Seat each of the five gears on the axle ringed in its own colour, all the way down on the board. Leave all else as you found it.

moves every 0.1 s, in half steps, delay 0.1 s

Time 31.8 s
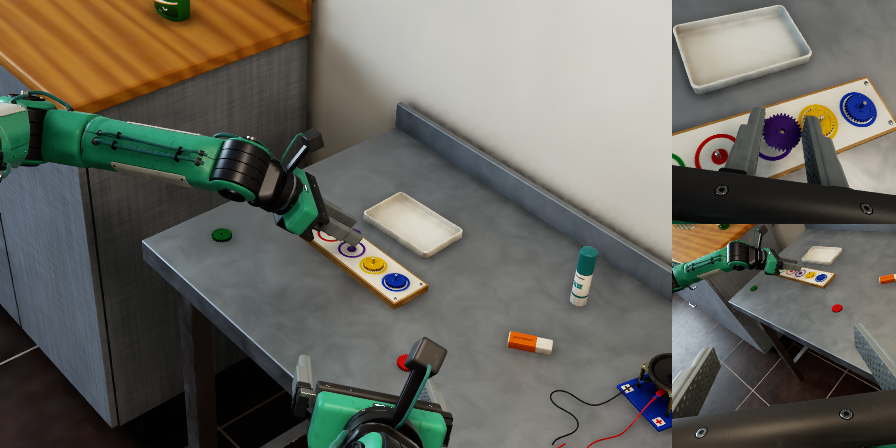C538 R514692438495537593598520497110e459738356 L518763584577562516520500402031e389737609

L498506504
L496502498
hold
hold
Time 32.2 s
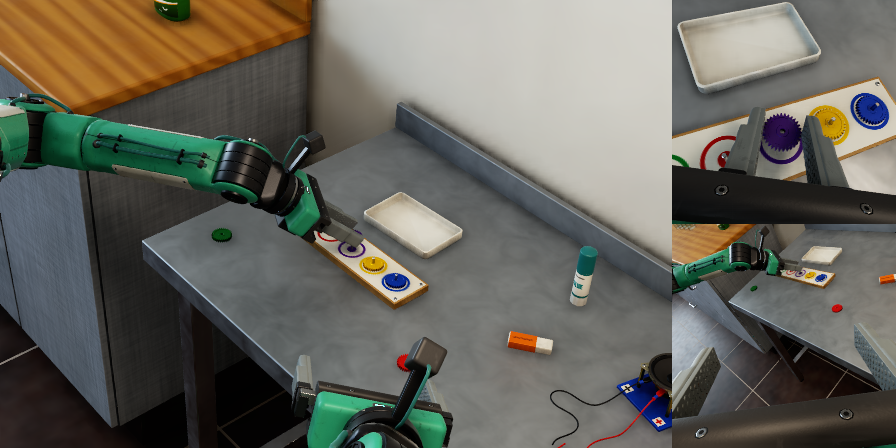C538 R514692438495537593598520497110e459738356 L518764584577562516521500402031e389738608

hold
L499500497
L498502495
L497504497
L497504497
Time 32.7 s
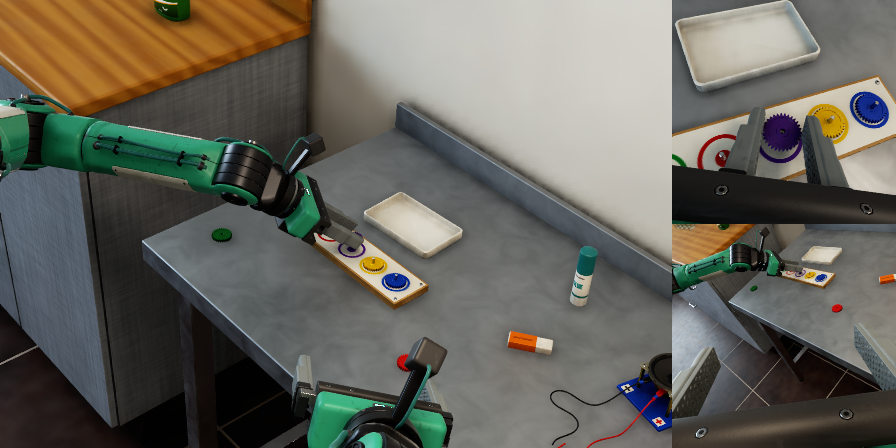C538 R514692438495537593598520497110e459738356 L518765584577562516521500402031e389738608

L498504499
L498502499
L499504497
L499506497
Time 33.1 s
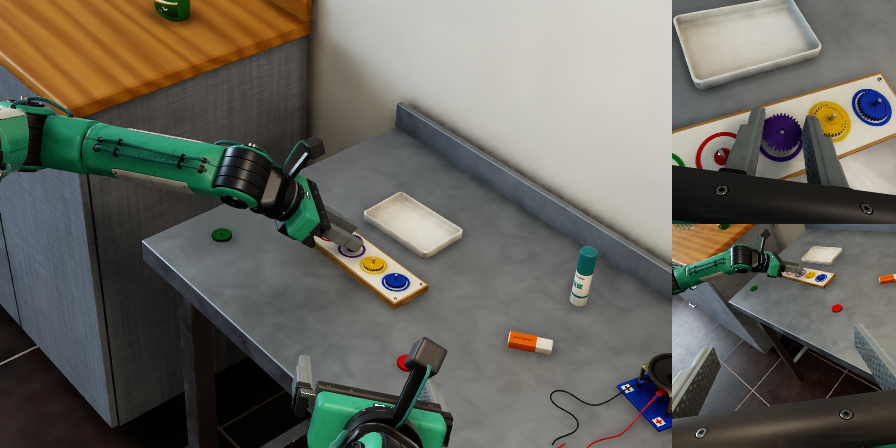C538 R514692438495537593598520497110e459738356 L518766584577562516521500402031e389739608

L498506499
L498506499
L498506499
L498506499
